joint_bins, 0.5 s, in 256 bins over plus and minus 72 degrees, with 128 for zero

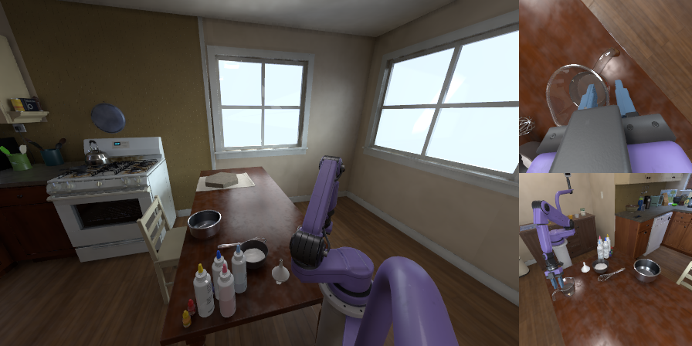R joints -32 120 50 112 112 12 -120, 164 -356 84, 20 -37 -91, -97 -21 -12, 36. Camera 29 460 709, 49 -80 -33, -85 -52 0

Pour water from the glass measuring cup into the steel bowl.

126 129 131 125 130 127 127 0
